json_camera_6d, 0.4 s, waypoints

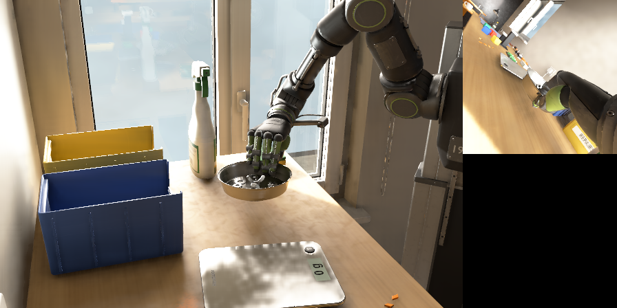R 82 33 1061, -20 97 -11, -32 -17 -93, 0, tips 17 42 113, 23 57 111, 8 53 114, -11 57 111, -27 63 99. Camera 530, 0 -91 -40
{"arm": {"position": [0.082, 0.033, 1.061], "rotation": [0.925, 0.156, -0.347, -0.321, -0.169, -0.932], "gripper": 0.000, "thumb": [0.017, 0.042, 0.113], "index": [0.023, 0.057, 0.111], "middle": [0.008, 0.053, 0.114], "ring": [-0.011, 0.057, 0.111], "little": [-0.027, 0.063, 0.099]}}

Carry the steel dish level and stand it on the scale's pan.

{"arm": {"position": [0.075, 0.093, 0.912], "rotation": [0.991, 0.090, -0.097, -0.083, -0.143, -0.986], "gripper": 0.000, "thumb": [0.023, 0.076, 0.093], "index": [0.023, 0.041, 0.105], "middle": [0.006, 0.045, 0.109], "ring": [-0.011, 0.054, 0.110], "little": [-0.027, 0.063, 0.099]}}
